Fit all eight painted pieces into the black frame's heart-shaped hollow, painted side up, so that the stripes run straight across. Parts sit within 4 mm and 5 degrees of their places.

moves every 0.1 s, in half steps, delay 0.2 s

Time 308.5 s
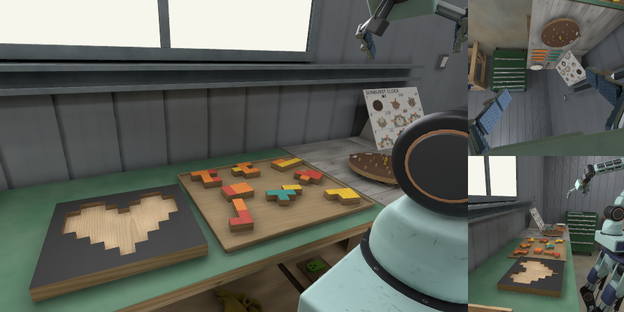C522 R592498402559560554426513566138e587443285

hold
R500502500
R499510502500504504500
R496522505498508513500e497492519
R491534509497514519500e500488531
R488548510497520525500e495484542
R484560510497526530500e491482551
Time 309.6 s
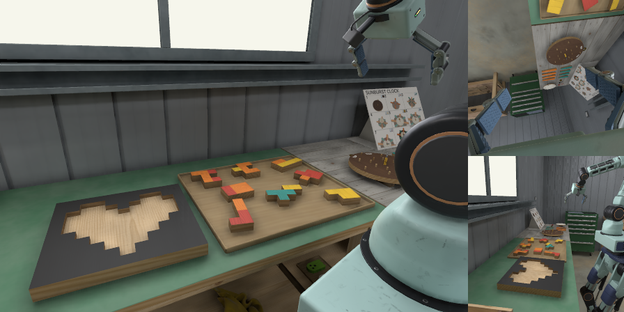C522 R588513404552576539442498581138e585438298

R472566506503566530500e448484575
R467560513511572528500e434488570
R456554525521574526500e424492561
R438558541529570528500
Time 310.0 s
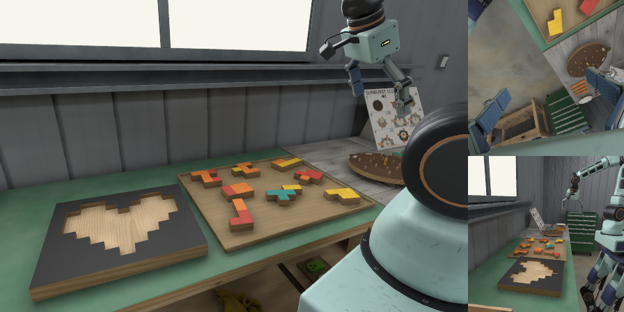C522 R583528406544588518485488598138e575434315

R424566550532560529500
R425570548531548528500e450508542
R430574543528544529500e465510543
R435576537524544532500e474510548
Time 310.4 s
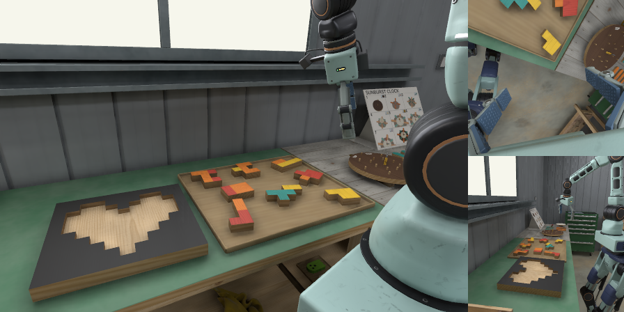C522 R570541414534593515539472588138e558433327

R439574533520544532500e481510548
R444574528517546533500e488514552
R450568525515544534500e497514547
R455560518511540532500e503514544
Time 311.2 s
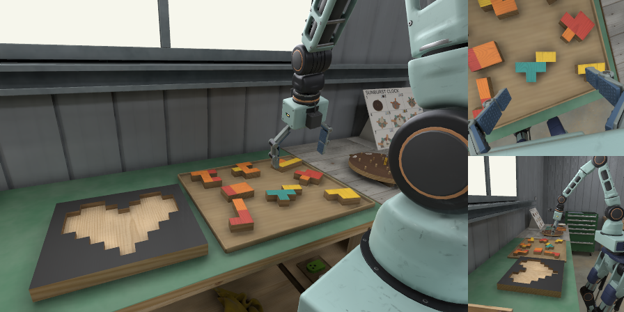C522 R546572427506596526594485532138e550440350

R485522504504518515500
R489512504502510510500
R495504502500504504500
hold
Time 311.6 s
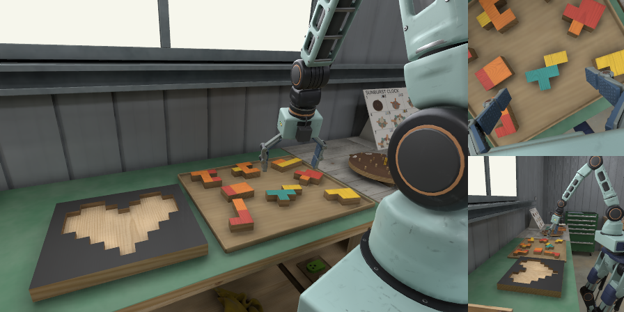C522 R541579429498596529599498512138e552442356

hold
R496520505502498501467
R490544511
R488564512501498498500
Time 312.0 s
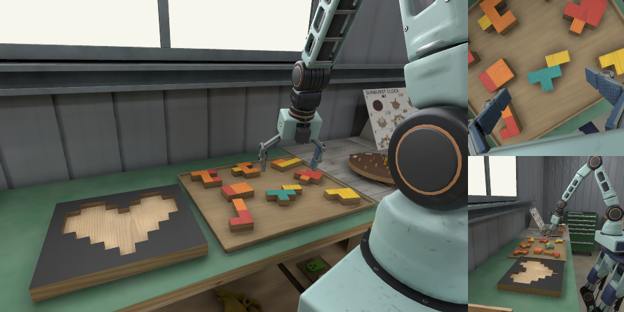C522 R541579429497596529599500510138e552442356

R488568512
R495556506
R499540502
R501524498
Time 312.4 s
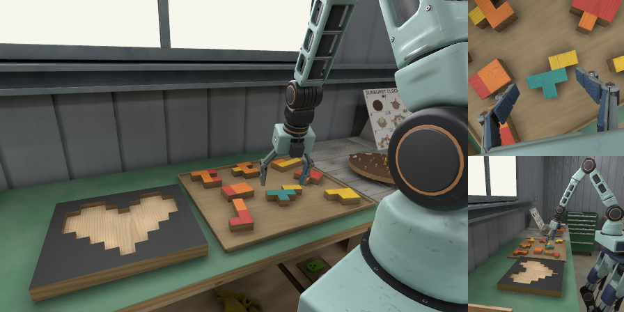C522 R538592432497596529599500511105e548449367

R501514498500500500474
R500506500
hold
R500500500
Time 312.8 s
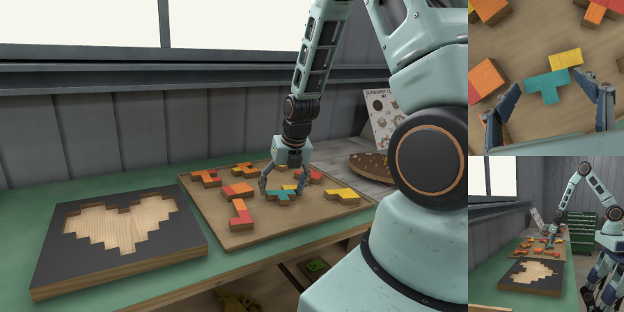C522 R538598432497596529599500511105e547453372

hold
hold
R500498500500500500490
R500486500
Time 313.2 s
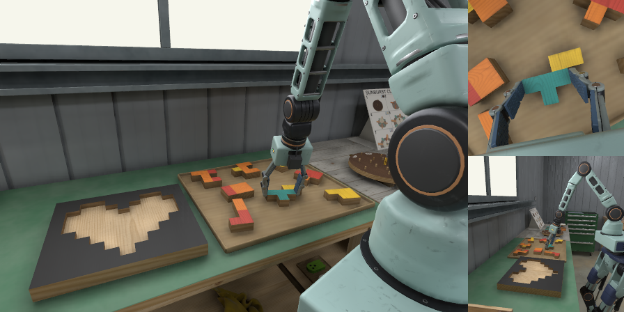C522 R538598432497595530599500511088e547453372

R500472500
R500454500
R497442496
R480438486500498500500
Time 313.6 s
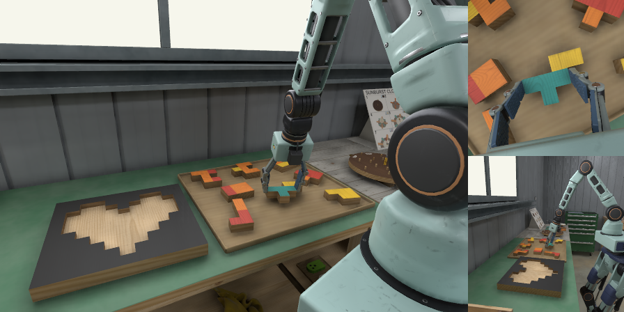C522 R538594432497595530599500511088e547451370

R460444473500496500500
R433456458500494500500
R410464447500492500500
R401476438500492500500
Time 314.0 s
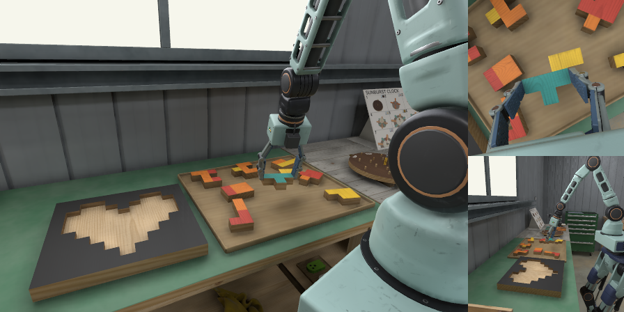C522 R532581428496595530599500513088e547444358

R398486436498492499500
R398494436497490501500
R398498436499490502500
R399500437500490500500
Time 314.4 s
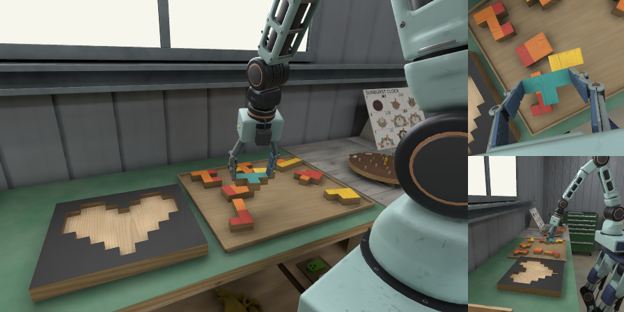C522 R511577414495596529598499519088e539441346

R396502435500490500500
R396502435499492502500
R396500435499490502500
R398498435499490502500
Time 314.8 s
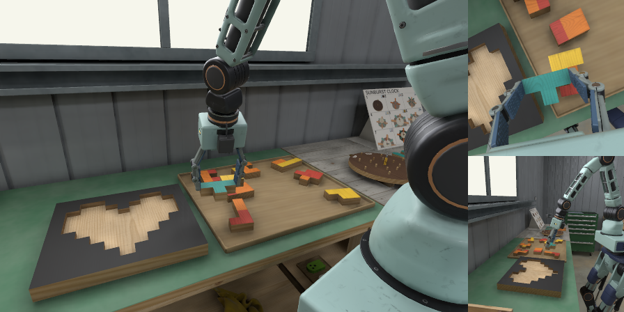C522 R489577400493596529597499526088e530441338

R400500435500490500500
R399504437500490500500
R401508438499492502500
R405512440499492502500
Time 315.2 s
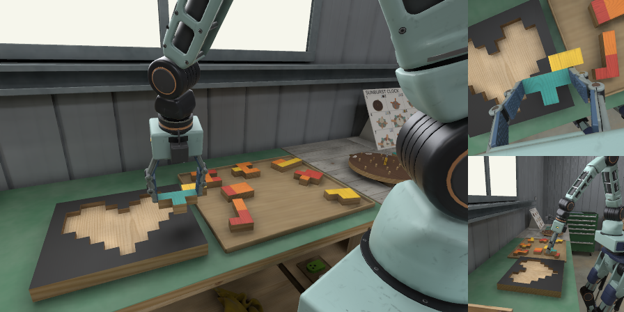C522 R466577386491596528594499533088e520444331

R413516446499492502500
R435524459499494502500
R457528474499496502500
R479528488
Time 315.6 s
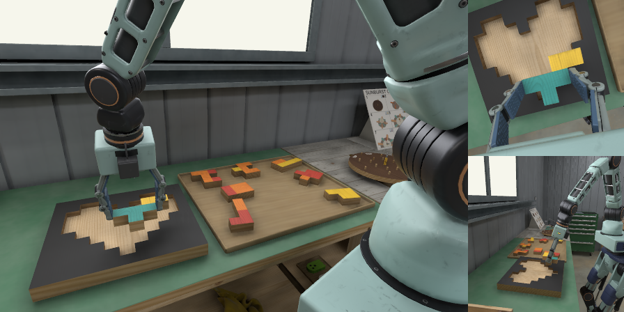C522 R446580374489596527593499538088e510450327

R493526496
R500516500
hold
hold
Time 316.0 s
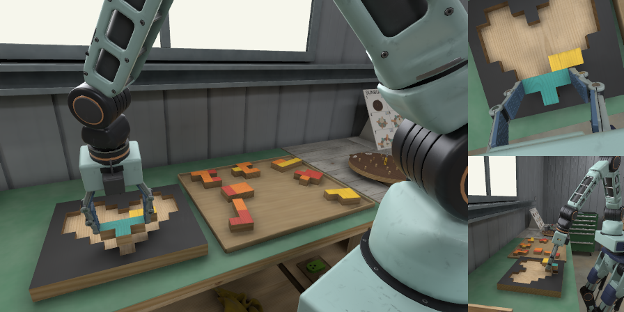C522 R442586371489596527592500539088e504454326

hold
R504502502503498499500
R506506501
R504508500
R502508501
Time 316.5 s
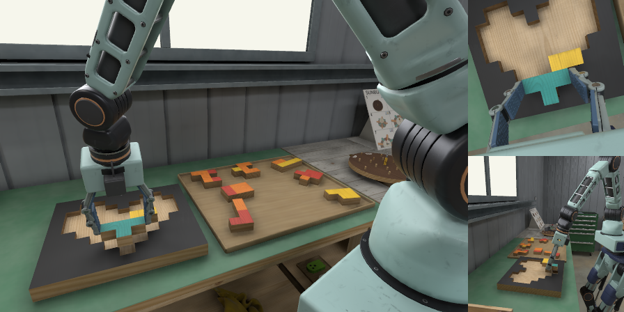C522 R443586372489595527592500540088e504454325

R500508500
R500510500
R500510500
R500510500
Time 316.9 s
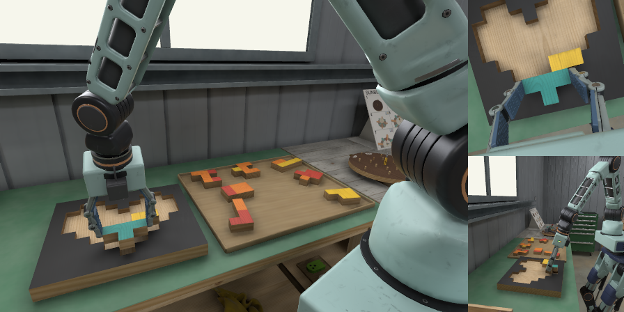C522 R443588372489595528592499540088e503455325

R500512500
R500514500
R501514498
R501514498
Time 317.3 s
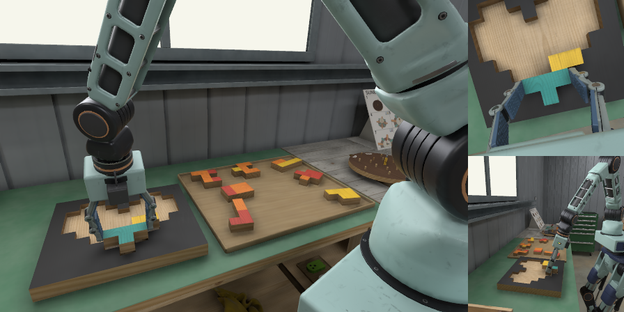C522 R443591372489595528592499540088e501457325

R501512498
R502510501
R502506501
hold
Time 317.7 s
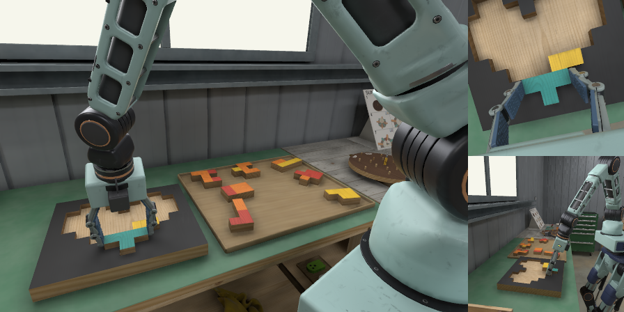C522 R443594371489595528592499540088e499458325

hold
R500500500500500500510
R500500500500500500508
R500500500
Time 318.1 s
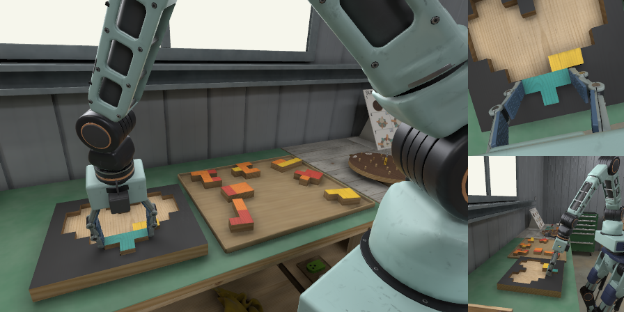C522 R443595371489595528592500540088e499459325

hold
R500498500
R500488500
R500476500e516486503
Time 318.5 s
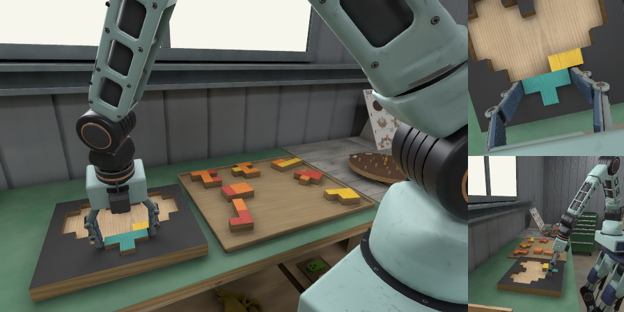C522 R443595371489595528592500540096e499459325

R500464500e523478503
R503456504500500500509e528474502
R516458517498498504500e539470517
R534466535496498507500
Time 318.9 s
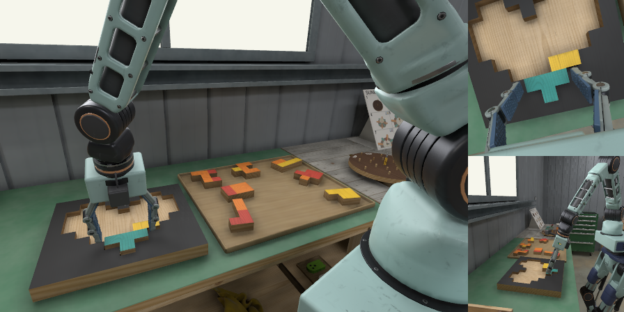C522 R443590371488595528592500540096e502456326

R558472559493498510500
R574478576493496510500
R582486587494496508500
R586492589497498505500
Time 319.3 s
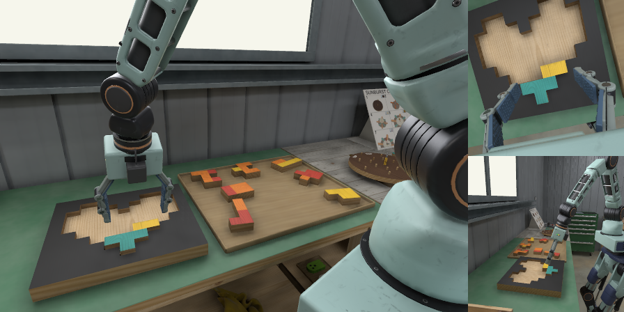C522 R451582379484595525591505541105e512449332

R586498589
R584500588504500497500
R587500591505500494500
R587500590506500492500
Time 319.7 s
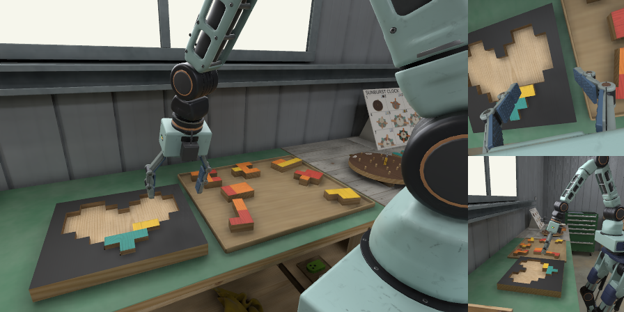C522 R469580398478595522590510543105e527445346

R586504589504500491500
R587508590504500491500
R581514584504500493500
R571520573503500495500
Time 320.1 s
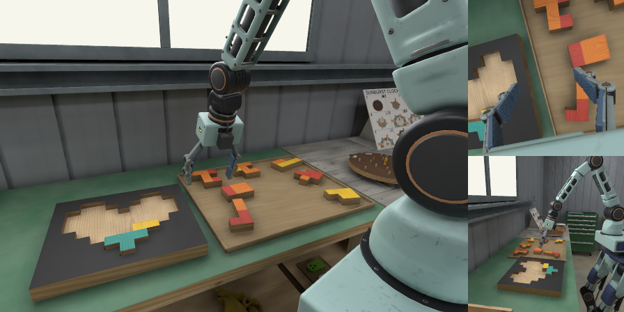C522 R487580417483595526590504543105e535446355

R555528556
R537534538499502497500
R515530519
R505524504
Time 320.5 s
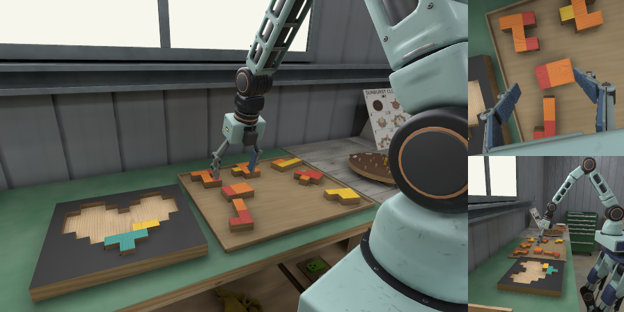C522 R503584433486595527590501544105e540450366

R500512500
hold
hold
R500516500500498500500
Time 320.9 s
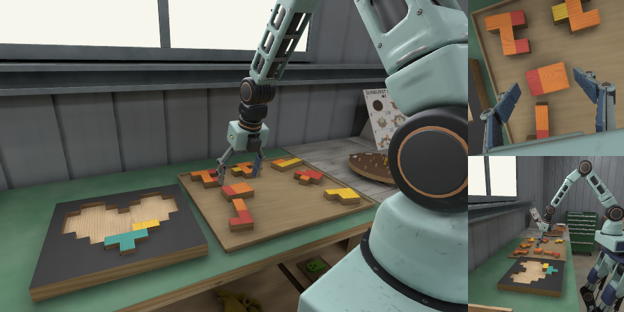C522 R505590436487596526590500543105e540453370

R501530498
R502534501500498500500
R500530500
R500522500
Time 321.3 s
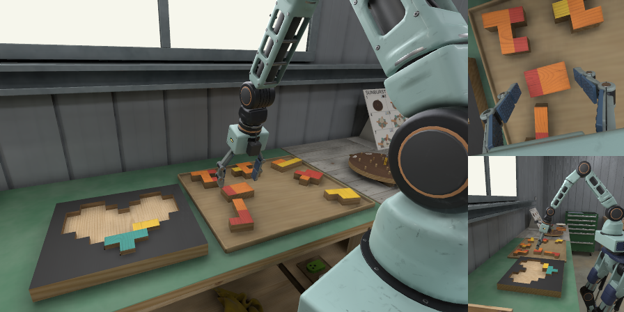C522 R505593436487596526590500544105e539455372

R500514500502500501474
hold
hold
hold
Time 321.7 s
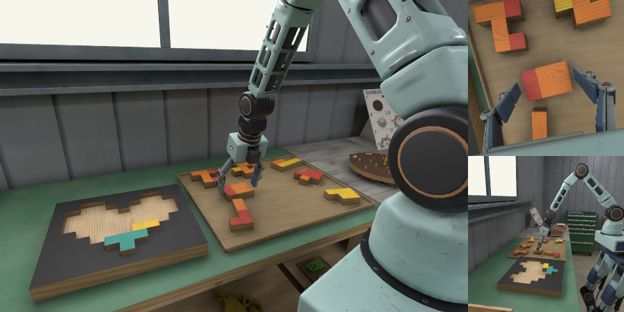C522 R505598436487595527590500545104e538457375

hold
R500500500
R500498500500500500490
R500486500
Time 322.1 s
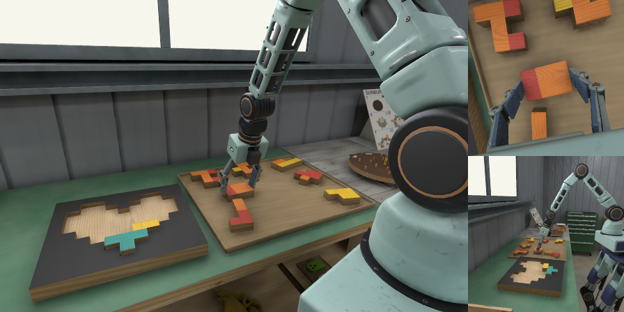C522 R505598436487595527590500545089e538457375

R500472500
R501454498
R497442496498502499500
R484440492498514499500
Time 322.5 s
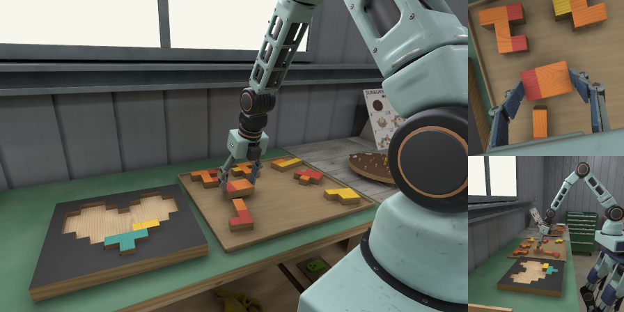C522 R505594436487595527590500545088e538456373

R465444485500530500500
R443456472500550500500e438484441
R426466464500564500500e421496439
R419476460501572498500e407512439
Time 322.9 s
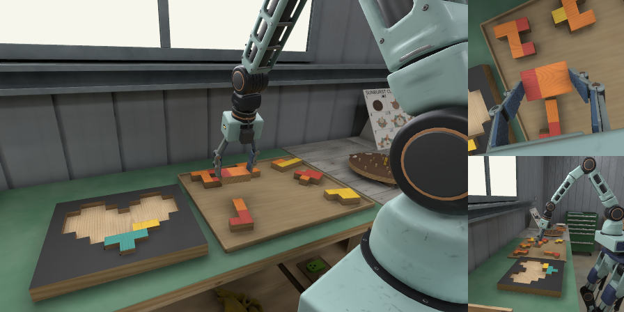C522 R500582433491596528596501529088e537450364

R416486459500576500500
R414494458502578501500
R413500455502576501500
R415504456502574501500
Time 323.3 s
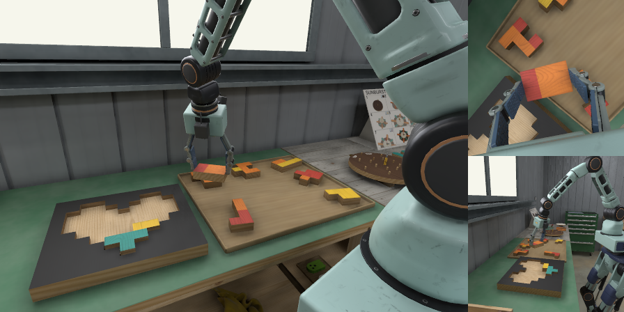C522 R483577424507596528597500475088e518451351

R415506456501576503500
R422512459499570502500
R431518464499562502500
R446526474499548502500
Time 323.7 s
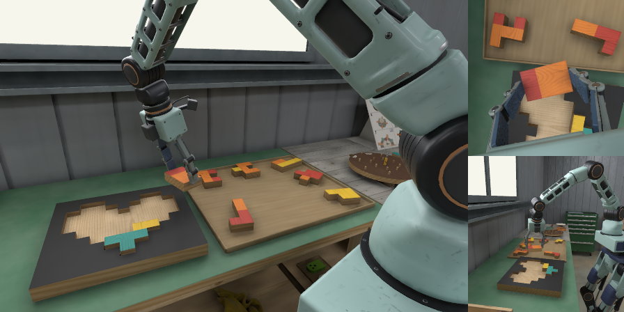C522 R464578415522595520568500427088e500463345

R464530482502532501500
R482530491502516501500
R495526497
R502516501499500502500
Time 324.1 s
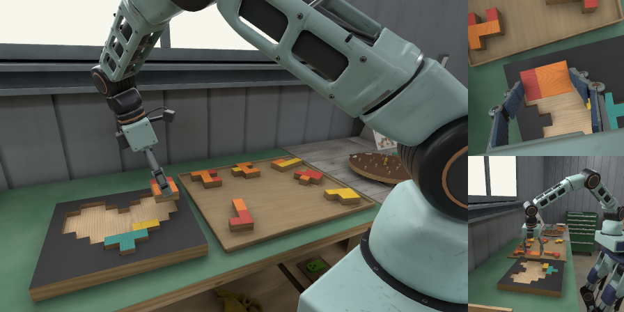C522 R454584409527595513541500409088e490475345

R502504501
hold
hold
R500504500498500499500
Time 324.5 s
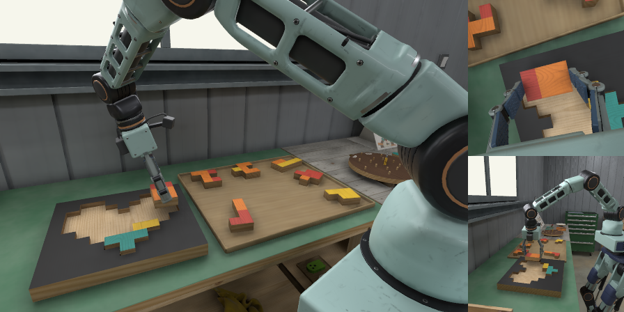C522 R454586409527596512540500408088e489477346

R500510500499500497500
R500514500499500497500
R500512500
R502510501
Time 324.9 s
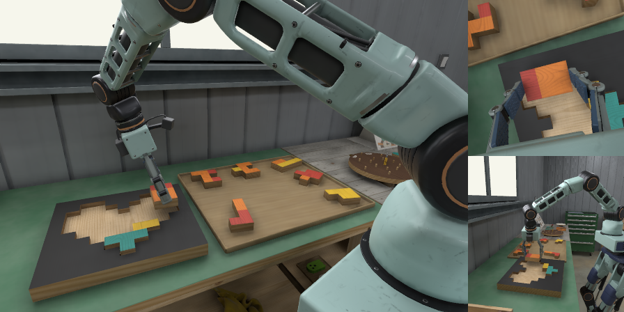C522 R454588409528595512540499408088e488478346

R502510501
R500512500
R500514500
R502516501
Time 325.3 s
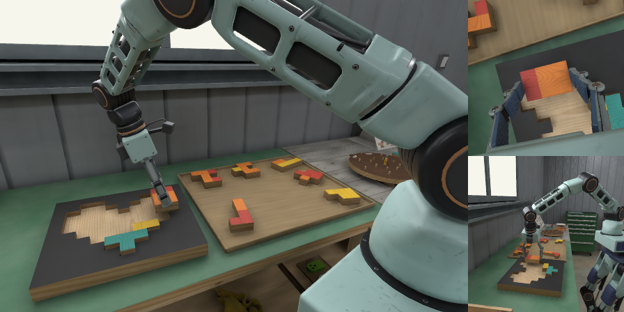C522 R454590409528595511540499409088e488480347

R502516501
R499512502
R499508502
R500504500
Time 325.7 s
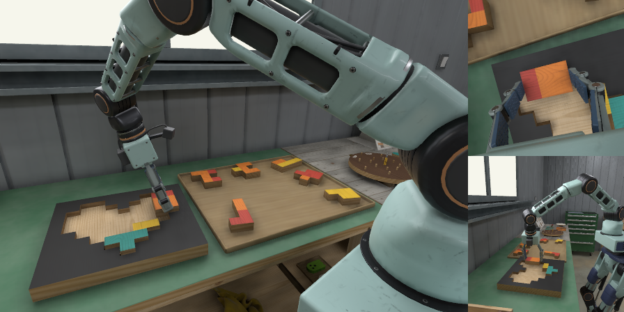C522 R454594410528595511540499408088e487482347

hold
hold
R500500500
R500500500500500500510
R500500500500500500507
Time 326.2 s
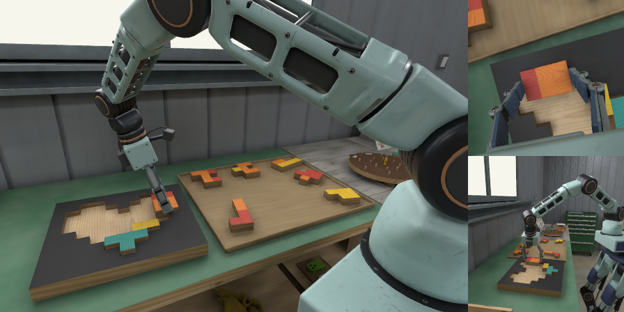C522 R454595410528595511540499408088e487482347

hold
hold
R500498500
R500488500
R500476500
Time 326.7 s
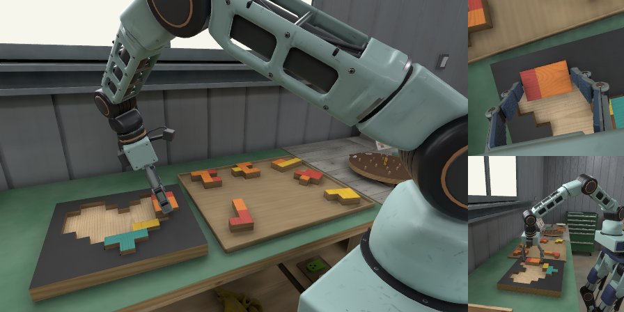C522 R454595410528595511540499408096e487482347

R500464500
R501456503501498503509
R507458517502486510500
R515464534502470519500
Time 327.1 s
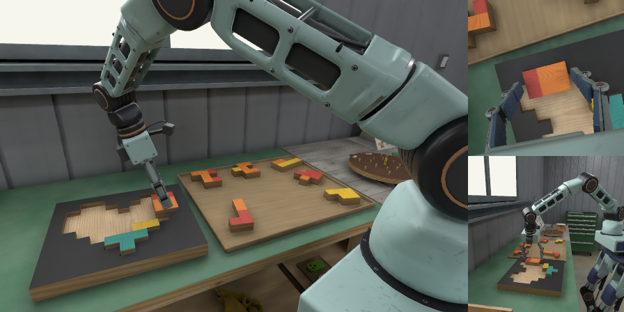C522 R454590410528595511540499409096e488480347

R523474558505452527500
R529480577508438529500
R534484586512432521500
R536490586514430512500
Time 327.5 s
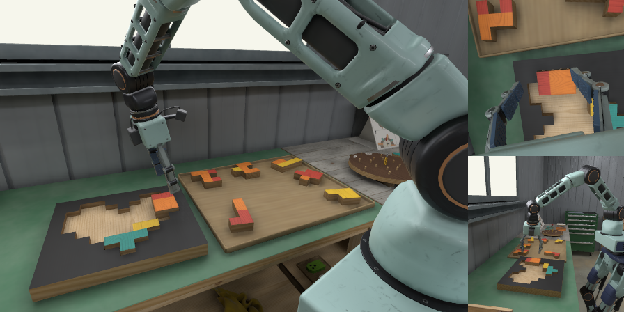C522 R457582417512598518559508419097e497467348

R535496584515430501500
R536498586515432492500
R537502587515434487500
R537508587517434484500
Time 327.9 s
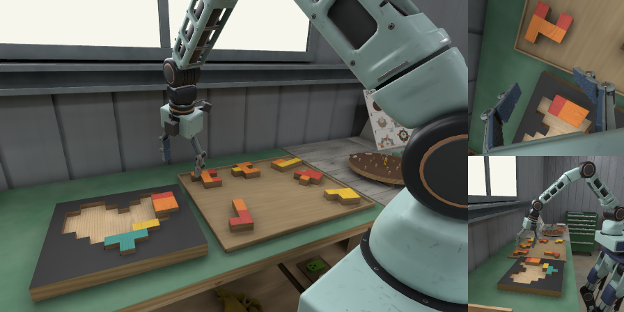C522 R464580436490596527590521461105e513460360

R536514582514438480500
R532520571511446478500
R525530554507460481500
R515534537504474487500
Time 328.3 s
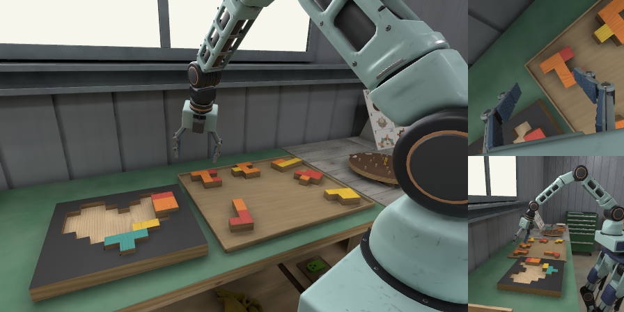C522 R472581454486594532599511510105e521464373

R507530517504486493500
R502524505
R500512500
hold
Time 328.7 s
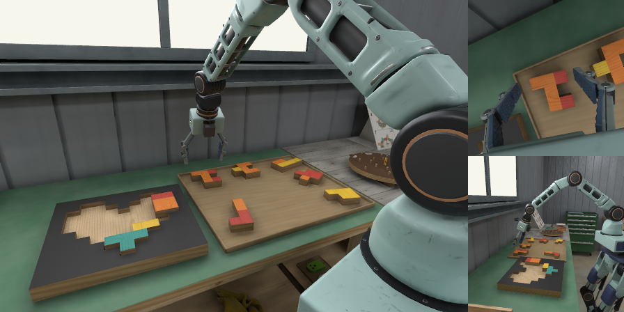C522 R476588463489594532595500532105e522471380

hold
hold
R501518498
R504532497
